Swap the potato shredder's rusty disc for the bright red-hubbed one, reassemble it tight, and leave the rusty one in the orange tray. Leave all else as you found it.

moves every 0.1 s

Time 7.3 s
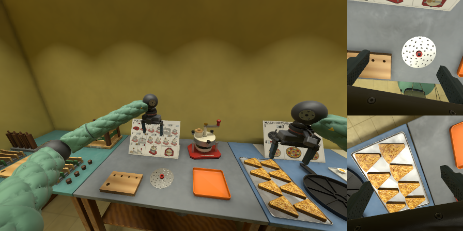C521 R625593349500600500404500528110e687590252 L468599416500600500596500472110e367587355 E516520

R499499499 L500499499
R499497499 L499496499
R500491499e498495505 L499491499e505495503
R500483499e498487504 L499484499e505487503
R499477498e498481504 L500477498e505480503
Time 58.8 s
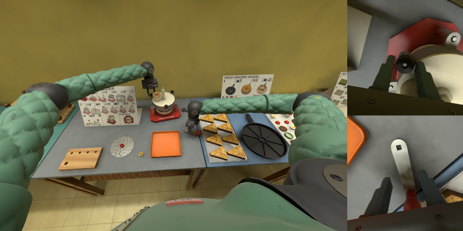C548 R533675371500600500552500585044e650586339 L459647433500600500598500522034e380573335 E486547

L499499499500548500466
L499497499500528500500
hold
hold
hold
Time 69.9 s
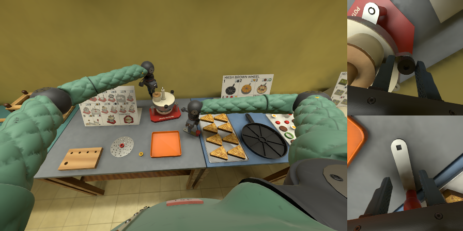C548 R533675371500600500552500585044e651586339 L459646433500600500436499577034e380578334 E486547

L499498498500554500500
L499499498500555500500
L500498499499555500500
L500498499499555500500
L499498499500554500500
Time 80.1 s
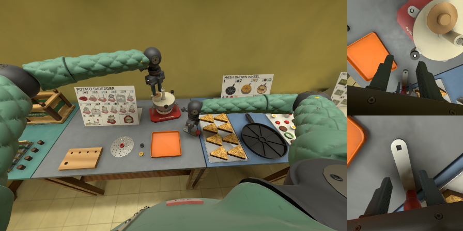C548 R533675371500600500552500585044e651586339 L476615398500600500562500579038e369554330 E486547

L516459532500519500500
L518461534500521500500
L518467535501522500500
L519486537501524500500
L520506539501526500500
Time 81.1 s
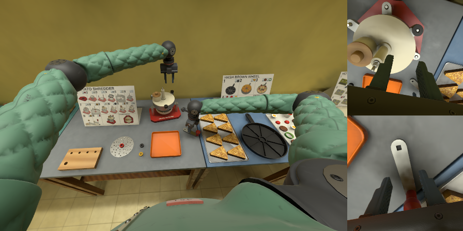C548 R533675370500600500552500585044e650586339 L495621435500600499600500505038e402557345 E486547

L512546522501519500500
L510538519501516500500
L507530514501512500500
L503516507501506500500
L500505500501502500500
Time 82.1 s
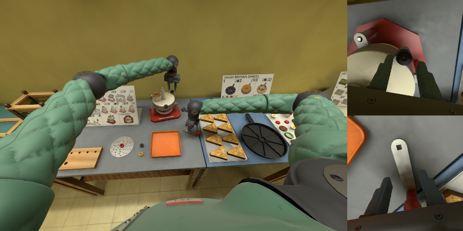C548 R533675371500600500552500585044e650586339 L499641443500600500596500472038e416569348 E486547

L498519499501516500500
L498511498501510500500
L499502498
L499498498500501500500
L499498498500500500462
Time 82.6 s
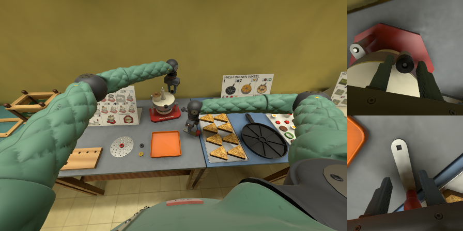C548 R533675370500600500552500585044e650586339 L499647443500600500590500457038e416571347 E486547

hold
hold
hold
hold
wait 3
L500498498500478500500
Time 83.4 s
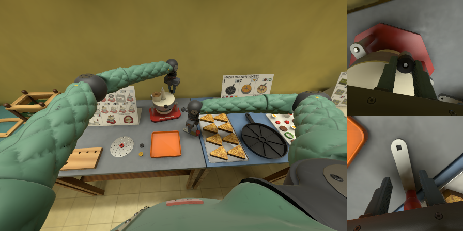C548 R533675370500600500552500585044e650586339 L499647443500600500591500458026e416571347 E486547

L500498498500455499500
L500498498500446499500
L500498498500446500500
L499498498500445500500
L499498498500445500500
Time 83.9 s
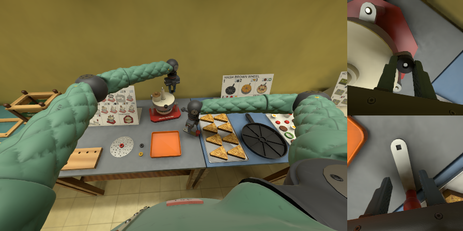C548 R533675370500600500552500585044e650586339 L499647443500600500592500538026e416572347 E486547

L499498498500446500500
L498498498500446500500
L498498498500445500500
L498498497501445500500
L498498497501445500500
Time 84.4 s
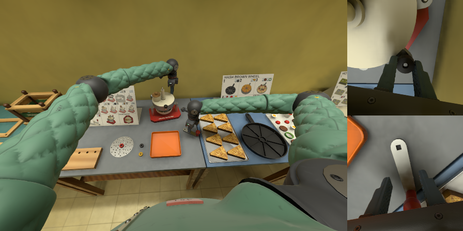C548 R533675370500600500552500585044e650586338 L499647443500600500506500600026e416573347 E486547

L498498497500445500500
L498498496500445500500
L498498496500446500500
L498498495500454500515
L498498495499475500509
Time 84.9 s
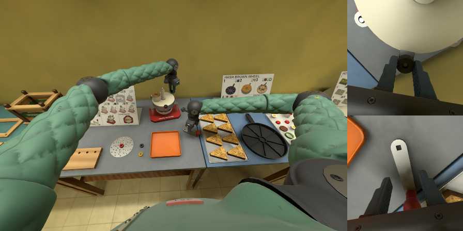C548 R533675370500600500552500585044e650586338 L499647443500600501426500567026e416574346 E486547

hold
hold
L499499499500508500500
L500500500500529500500
L500500499500547500500
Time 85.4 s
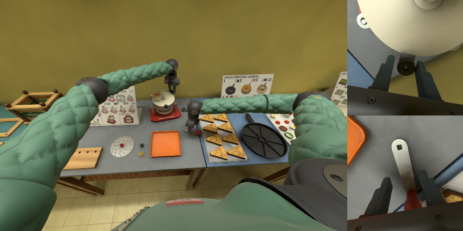C548 R533675371500600500552500585044e650586339 L499647443500600500430500571035e416574347 E486547

L499498498500553500500
L499497498500554500500
L499497498500555500500
L499498498500555500500
L499498499500554500500
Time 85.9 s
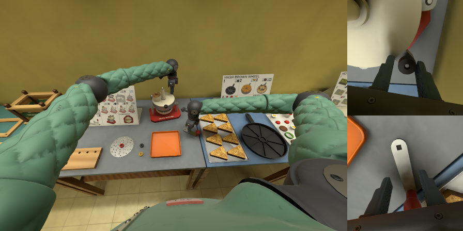C548 R533675370500600500552500585044e650586339 L499647443500600500512500599035e416573347 E486547

L499498499500555500500
L500498499500554500500
L499498499500555500500
L499498498500555500500
L499498498500554500500
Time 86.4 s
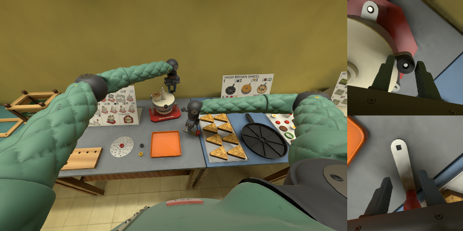C548 R533675370500600500552500585044e650586339 L499647443500600500594500533035e416571347 E486547

L500498498500554499500
L500498499500554499466
L499499499500541500500
L499499498500519500500
hold
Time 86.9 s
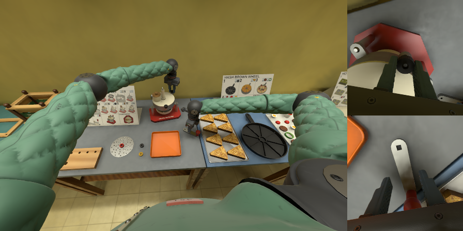C548 R533675370500600500552500585044e650586339 L499647443500600500591500457026e416571347 E486547

hold
L500498497500499500500
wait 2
L500498497500477500500
L500498497500455500500
L500498497500446500500
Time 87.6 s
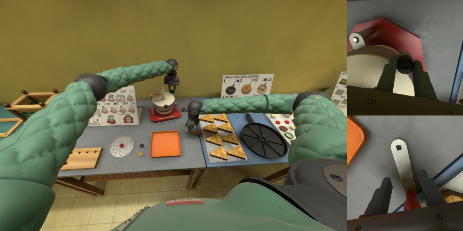C548 R533675370500600500552500585044e650586338 L499647443500600500599500488026e416571347 E486547

L500498497500445500500
L500498497500444500500
L499498497500445500500
L499498497500444500500
L499498497500444500500
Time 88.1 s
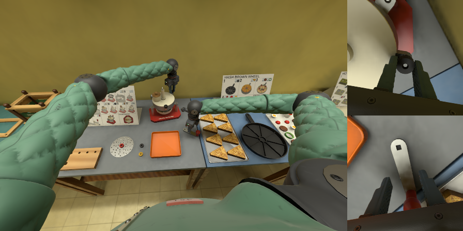C548 R533675370500600500552500585044e650586338 L499647443500600500563500578026e416572347 E486547

L499498497500444500500
L499499497500445500500
L499499496500445500500
L498499496500445500500
L498499496499444500500
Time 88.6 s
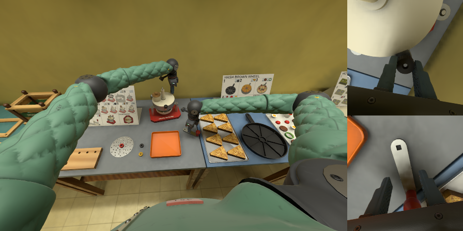C548 R533675370500600500552500585044e650586338 L499646443500600501468499595026e416572347 E486547

L498499496499444500500e513512500
L499499495499452500514
L499499495499473500508
hold
hold
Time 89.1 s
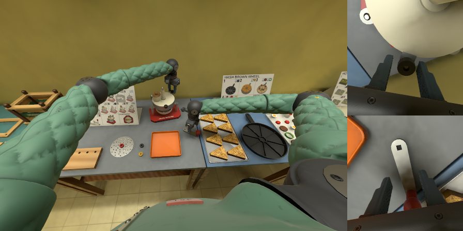C548 R533675370500600500552500585044e650586338 L499647442500600500418500557040e415574347 E486547

hold
hold
L499499499500508500500
L499498499500529500500
L499497499500546500500
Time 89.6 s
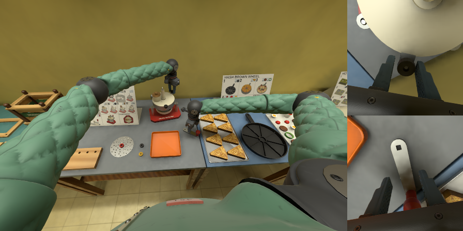C548 R533675370500600500552500585044e650586339 L499647443500600500430500571034e416574347 E486547

L500498498500553500500
L500498498500554499500
L499498499500554499500
L498498499500554500500
L499498498500555500500
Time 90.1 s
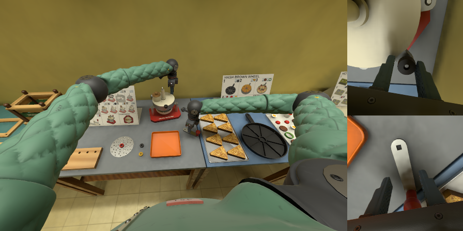C548 R533675370500600500552500585044e650586339 L499647443500600500512500599034e416573347 E486547

L500498498500554500500
L499498498500554500500
L499498499500555500500
L499498499500554499500
L500498498500553499500
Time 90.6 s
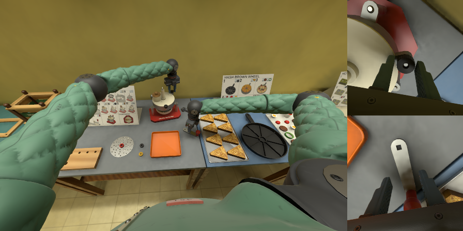C548 R533675370500600500552500585044e650586339 L499647443500600500595500532034e416572347 E486547

L499498498500554500500
L499498499500553500466
L499498499500540500500
L500498498500518500500
hold
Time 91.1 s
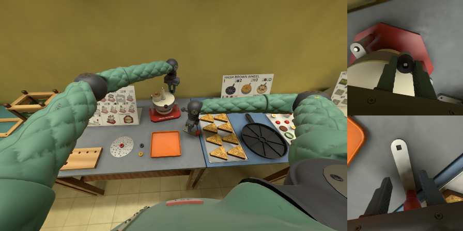C548 R533675370500600500552500585044e650586339 L499647443500600500591500458026e416571347 E486547

hold
hold
L500498498501477500500
L500498498501455500500
L500498498500447500500
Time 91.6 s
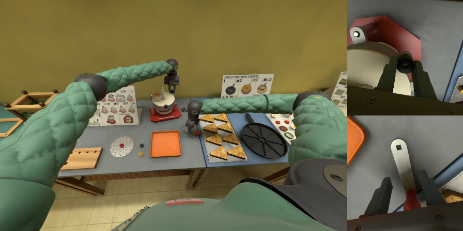C548 R533675370500600500552500585044e650586338 L499647443500600500600500498025e416571347 E486547

L500498498500446500500
L500498498500445500500
L499498498500445500500
L499498498500446500500
L499498497500446500500
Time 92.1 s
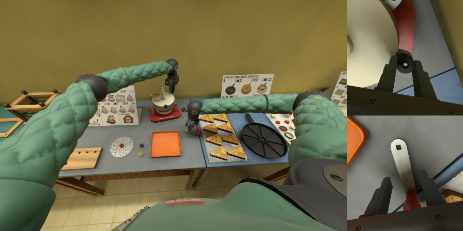C548 R533675370500600500552500585044e650586338 L499647443500600500563500578025e416572347 E486547

L499498497500445500500
L498498497500445500500
L498498497500446500500
L498498496500445500500
L498498496500446500500
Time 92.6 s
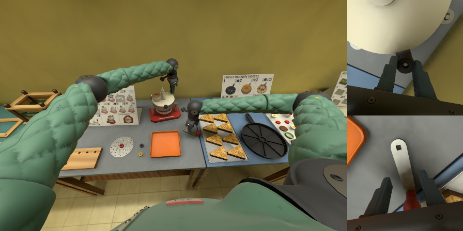C548 R533675370500600500552500585044e650586338 L499646443500600501458499591025e416572347 E486547

L498499496499445500500
L498499495499453500514
L499499495499475500509
hold
hold
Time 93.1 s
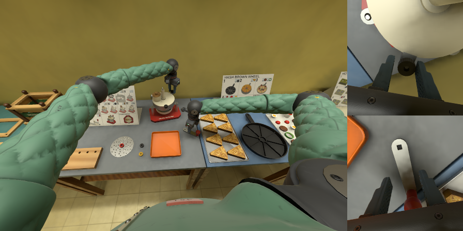C548 R533675370500600500552500585044e650586339 L499646443500600500417500556034e416573347 E486547

L499499499500509500500
L499499499500529500500
L499498499500546500500
L499497499500553500500
L499497498500554500500
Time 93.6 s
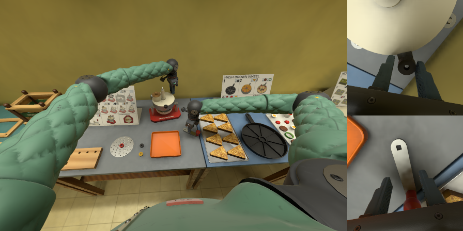C548 R533675370500600500552500585044e650586339 L499646443500600500471500596034e416573347 E486547

L499498498500554500500
L499498498500555500500
L499498499500554500500
L500498499500553500500
L500499499500553500500
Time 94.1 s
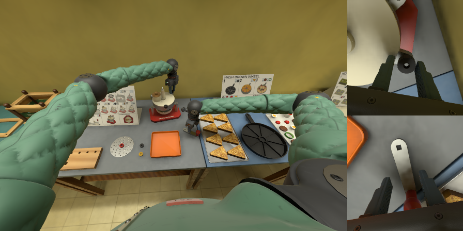C548 R533675370500600500552500585044e650586339 L499646443500600500567500575034e416571347 E486547

L499498498500555500500
L499498498500554500500
L499498498500554500500
L499499498500555500500
L499499499500554500466
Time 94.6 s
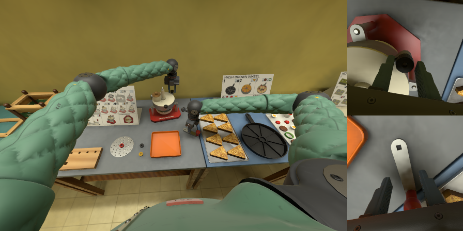C548 R533675370500600500552500585044e650586339 L499646443500600500599500483034e416570348 E486547

L499498499500540500500
L500498498500519500500
hold
hold
hold
L501498498500477500500
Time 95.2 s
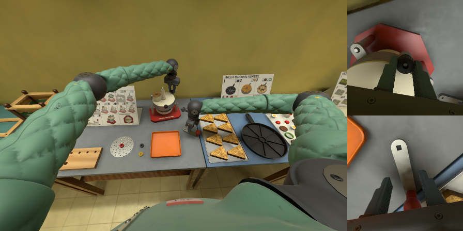C548 R533675370500600500552500585044e650586338 L499647443500600500590500457026e416570347 E486547

L501498498500454500500
L500498498500446500500
L500498498500446500500
L500498498500445500500
L500497498500445500500e512510500
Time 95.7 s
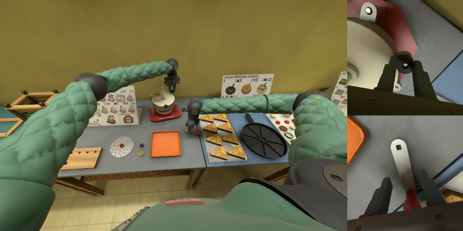C548 R533675370500600500552500585044e650586338 L499647443500600500588500548026e416571347 E486547

L500497497500446500500
L499498497500446500500
L499498497500447500500
L499498497500446500500
L499498497500446500500
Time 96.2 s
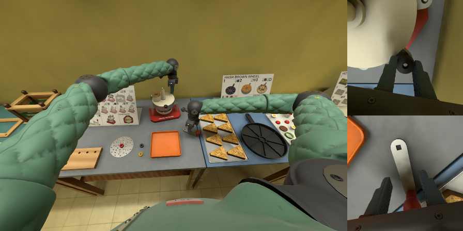C548 R533675370500600500552500585044e650586338 L499646443500600500506500600026e416572347 E486547

L499498496500446500500
L499498496500446500500
L499498496500445500500
L499498495499455500514
L499498495499474500509
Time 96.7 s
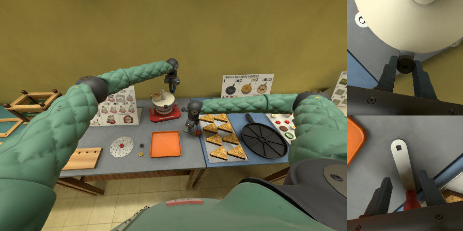C548 R533675370500600500552500585044e650586338 L499646443500600500422499562029e416573347 E486547

hold
L499498499500499500500
hold
hold
L499499499500509500500
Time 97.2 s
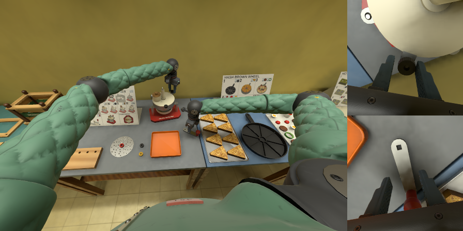C548 R533675371500600500552500585044e650586339 L499646443500600500417500556035e416574347 E486547

L499498498500529500500
L499498498500546500500
L499497498500554500500
L499497498500554500500
L499498499500554499500
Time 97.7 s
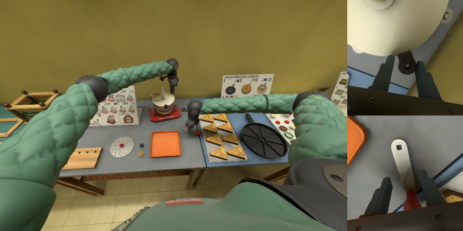C548 R533675370500600500552500585044e650586339 L499646443499600500482500598035e416572347 E486547

L499499499500554499500
L499498498500554500500
L499497498500554500500
L500498499500555500500
L499498499500554500500
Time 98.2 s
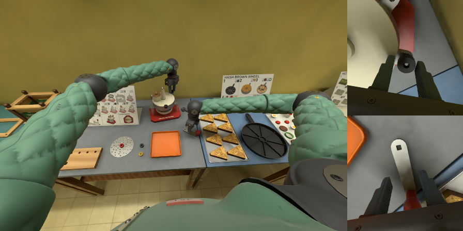C548 R533675370500600500552500585044e650586339 L499646443500600500567500574035e416571347 E486547

L499498498500554500500
L499498498500553500500
L500498498500553500500
L500498499500554500466
L499499499500540500500
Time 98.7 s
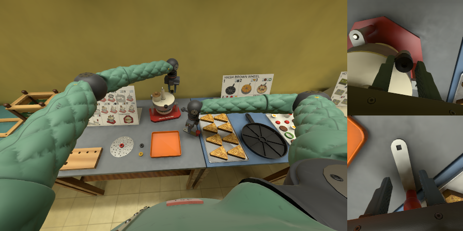C548 R533675370500600500552500585044e650586339 L499646443500600500598500482035e416570348 E486547

L499499498500517500500
hold
hold
L501498497500500499500
hold
hold
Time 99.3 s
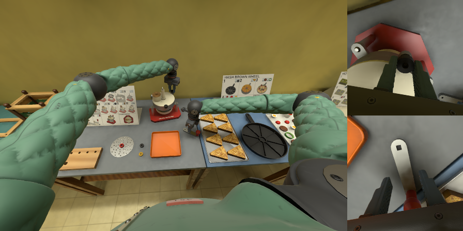C548 R533675370500600500552500585044e650586338 L499646443500600500590500457026e416570347 E486547

L501498497500477499500
L501498497500454499500
L501498497500446499500
L501498498500445499500
L500498498500445499500
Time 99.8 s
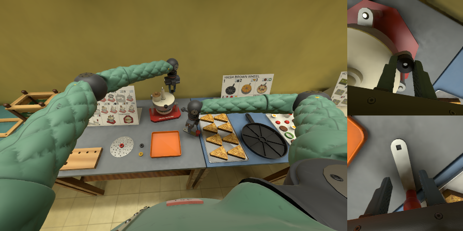C548 R533675370500600500552500585044e650586338 L499646443500600500593500537026e416570347 E486547

L500498497500444499500
L500498497500444499500
L499498497500445500500
L499498497501445500500
L499498497501445500500
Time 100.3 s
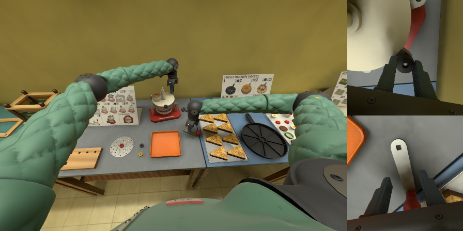C548 R533675370500600500552500585044e650586338 L499646443500600500527500596026e416571347 E486547

L499499497500445500500
L499499496500444500500e512512500
L499499496500445500500
L499499496500444500500
L499499496499453500514
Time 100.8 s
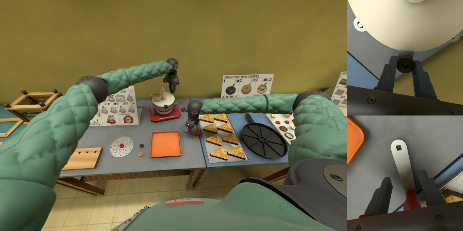C548 R533675370500600500552500585044e650586338 L499646443500600501427500568026e416573347 E486547

L499499495499473500508
hold
hold
hold
hold
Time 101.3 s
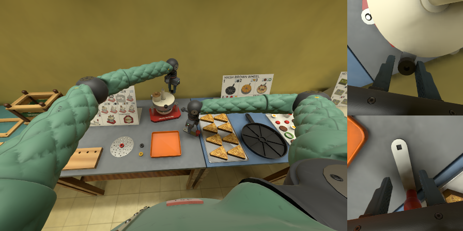C548 R533675371500600500552500585044e650586339 L499646443500600500418500557034e416574347 E486547

L499499499500508500500
L499499499500529500500
L499498498500546500500
L500497498500553500500
L499497499501555500500
